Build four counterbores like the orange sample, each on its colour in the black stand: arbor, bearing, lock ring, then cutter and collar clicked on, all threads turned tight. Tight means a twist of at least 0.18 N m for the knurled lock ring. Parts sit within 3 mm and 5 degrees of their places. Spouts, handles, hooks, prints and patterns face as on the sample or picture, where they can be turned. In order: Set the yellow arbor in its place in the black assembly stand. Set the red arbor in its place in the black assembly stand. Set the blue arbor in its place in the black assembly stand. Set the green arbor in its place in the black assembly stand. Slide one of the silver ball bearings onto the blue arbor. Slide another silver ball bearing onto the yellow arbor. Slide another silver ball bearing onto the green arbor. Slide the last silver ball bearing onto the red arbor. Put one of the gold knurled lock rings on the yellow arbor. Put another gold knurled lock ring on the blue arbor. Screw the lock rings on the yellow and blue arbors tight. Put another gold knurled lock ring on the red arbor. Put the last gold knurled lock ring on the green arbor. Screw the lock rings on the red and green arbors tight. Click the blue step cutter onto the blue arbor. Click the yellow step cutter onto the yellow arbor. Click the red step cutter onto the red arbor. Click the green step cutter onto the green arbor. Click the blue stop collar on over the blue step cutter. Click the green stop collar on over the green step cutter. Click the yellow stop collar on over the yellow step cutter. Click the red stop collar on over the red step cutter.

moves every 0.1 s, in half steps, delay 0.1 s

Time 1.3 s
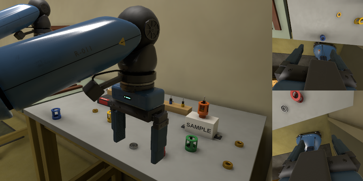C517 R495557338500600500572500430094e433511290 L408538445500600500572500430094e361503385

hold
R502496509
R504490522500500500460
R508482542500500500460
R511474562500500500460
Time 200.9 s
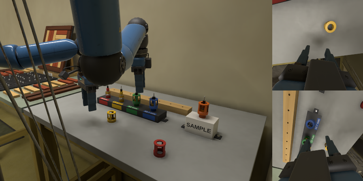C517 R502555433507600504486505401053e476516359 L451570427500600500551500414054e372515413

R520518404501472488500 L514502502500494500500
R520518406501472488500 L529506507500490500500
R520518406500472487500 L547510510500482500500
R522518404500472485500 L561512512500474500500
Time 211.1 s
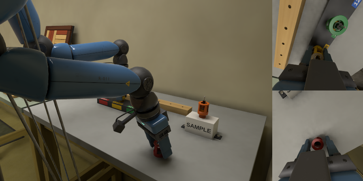C517 R514584375530594517548500412053e436504319 L480575467500600500462501408045e410513428

R500502500499500502460
R500500500500500500460
hold
R498500499500500500460
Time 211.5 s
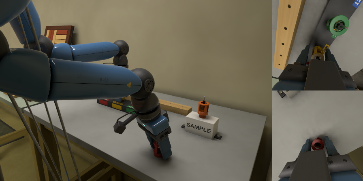C517 R514584376530594516548500412049e437504320 L480576467500600500462500408056e411513428

R498500499500500500464
L500496500
L500482500
L498464499
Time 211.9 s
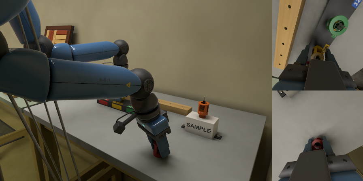C517 R514584376530594516548500412035e437504320 L480575467500600500462500408056e410513428

L492444500500492500500
L479432500499484502504
L452442498499472502500
R500498500 L426458497500462500500
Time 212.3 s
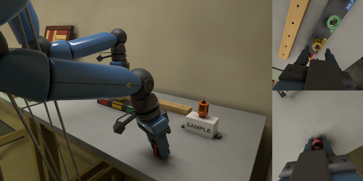C517 R514584376530594516548500412035e437504320 L477562467500600500470500405056e409514427

R497486503498496499500 L406478495500454500500
R492472512496490501500 L395494494500450500500
R482468539493480502500 L393508495500448500500
R471470562491468503500 L399520495499448502500
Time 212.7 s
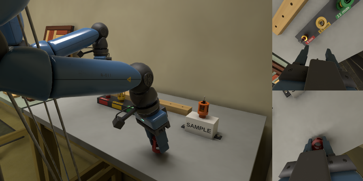C517 R513581377529594516551499414035e438504318 L459558466501600501500501400060e395516420

R462472580488458505500 L420538495499450502500
R458472592486452506500 L444548498499454502500
R457474596485446508500 L469546499499460502500
R455474597487442509500 L487536500500468500500
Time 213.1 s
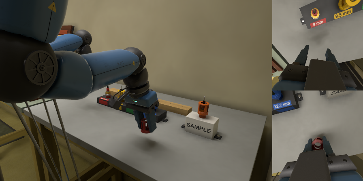C517 R505575393522596515574493433035e456509315 L440565465500600500538500407060e384516410

R453474597489438509500 L497518503500482500500
R453472595491434510500
R454472593493432510500 L500500500
R454472593493432510500
